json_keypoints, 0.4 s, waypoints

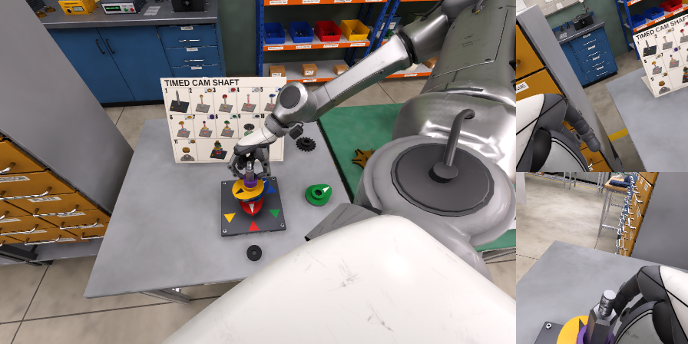R 383 -225 152, -30 25 -92, 65 76 -1, 21, tips 15 24 121, 19 75 124, 7 48 68, -11 47 60. L 459 334 368, -11 -20 -97, -89 46 0, 34, tips 14 -16 125, 16 -86 126, 7 -47 80, -11 -44 71. Base. Head -37 53. Camera 112 -44 613, 48 -37 -80, -61 -79 0
{"right": {"points": [418.7, -254.5, 262.2, 369.7, -240.2, 151.7, 396.4, -209.1, 151.4], "thumb": [15.4, 24.2, 121.5], "index": [18.5, 74.6, 123.7], "middle": [6.6, 48.2, 68.2], "ring": [-11.0, 46.8, 60.3]}, "left": {"points": [472.4, 358.2, 484.6, 435.4, 346.5, 367.8, 483.4, 321.7, 367.6], "thumb": [13.8, -16.3, 124.8], "index": [16.2, -85.7, 126.3], "middle": [6.9, -47.3, 79.9], "ring": [-10.6, -43.7, 71.4]}, "base": [0.0, 0.0, 0.000], "head": [-0.653, 0.926]}

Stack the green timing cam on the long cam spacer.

{"right": {"points": [452.4, -299.4, 280.5, 401.2, -287.3, 169.8, 434.1, -249.5, 170.0], "thumb": [14.4, 17.0, 124.4], "index": [17.2, 83.0, 124.8], "middle": [6.6, 48.2, 74.2], "ring": [-11.0, 45.8, 65.3]}, "left": {"points": [472.9, 357.6, 484.8, 435.9, 345.9, 368.2, 483.2, 320.6, 368.0], "thumb": [13.3, -16.6, 125.0], "index": [16.3, -85.8, 127.0], "middle": [6.9, -47.3, 79.8], "ring": [-10.6, -43.7, 71.5]}, "base": [-0.9, 0.3, -0.001]}
